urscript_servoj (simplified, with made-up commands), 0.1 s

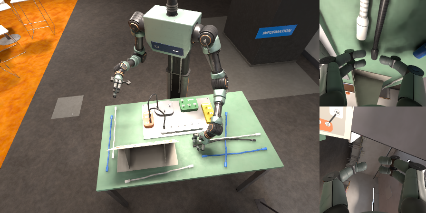R joints -14 11 129 51 -31 -59, 533 -161 421, 90 44 -1, -17 36 92, 23, tips 0 -20 129, 12 19 131, -12 20 131. L joints 3 27 68 54 -68 -156, 443 366 21, 18 -37 -91, 74 66 -12, 26, tips 0 22 129, 12 -21 130, -12 -21 131. Torso joints 887. Base. Camera 1042 418 1188, -54 -30 -78, -43 90 -4
right: servoj([-0.2461, 0.1868, 2.2438, 0.8916, -0.5325, -1.0342])
right: rq_move(209)
right: set_thumb([0.000, -0.020, 0.129])
right: set_index([0.012, 0.019, 0.131])
right: set_middle([-0.012, 0.020, 0.131])
left: servoj([0.0446, 0.4770, 1.1809, 0.9473, -1.1861, -2.7294])
left: rq_move(202)
left: set_thumb([0.000, 0.022, 0.129])
left: set_index([0.012, -0.021, 0.130])
left: set_middle([-0.012, -0.021, 0.131])
set_torso([0.887])
set_base([0.000, 0.000, 0.0000])

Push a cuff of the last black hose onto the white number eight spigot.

right: servoj([-0.2472, 0.1871, 2.2448, 0.8927, -0.5317, -1.0350])
left: servoj([0.0597, 0.4562, 1.1314, 0.9340, -1.1573, -2.7644])
left: rq_move(201)
set_base([0.000, 0.000, 0.0002])
